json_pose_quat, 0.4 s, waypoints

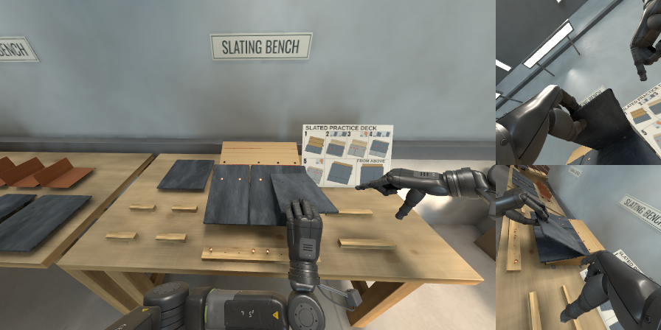R 487 -350 980, 20 24 -95, 60 73 31, 72, tips 15 -12 123, 15 106 124, 6 44 75, -10 40 66, -22 38 60. L 457 -132 982, 99 -3 -10, -10 6 -99, 0, tips 15 -36 123, 21 -50 124, 6 -49 123, -12 -48 121, -27 -48 108. Base. Head 3 28. Camera 138 1 1330, 83 5 -56, 5 -100 -1
{"right": {"position": [0.487, -0.350, 0.980], "rotation": [0.052, 0.332, 0.930, 0.149], "gripper": 0.072, "thumb": [0.015, -0.012, 0.123], "index": [0.015, 0.106, 0.124], "middle": [0.006, 0.044, 0.075], "ring": [-0.010, 0.040, 0.066], "little": [-0.022, 0.038, 0.060]}, "left": {"position": [0.457, -0.132, 0.982], "rotation": [0.479, -0.501, 0.548, -0.468], "gripper": 0.000, "thumb": [0.015, -0.036, 0.123], "index": [0.021, -0.050, 0.124], "middle": [0.006, -0.049, 0.123], "ring": [-0.012, -0.048, 0.121], "little": [-0.027, -0.048, 0.108]}, "base": [0.000, 0.000, 0.000], "head": [0.051, 0.489]}

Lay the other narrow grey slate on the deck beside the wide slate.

{"right": {"position": [0.488, -0.350, 0.980], "gripper": 0.071, "middle": [0.006, 0.043, 0.074], "little": [-0.021, 0.039, 0.060]}, "left": {"position": [0.450, -0.132, 0.917], "rotation": [0.469, -0.529, 0.534, -0.463], "thumb": [0.015, -0.065, 0.109], "index": [0.019, -0.035, 0.115], "middle": [0.005, -0.041, 0.118], "ring": [-0.012, -0.046, 0.119], "little": [-0.025, -0.047, 0.107]}}
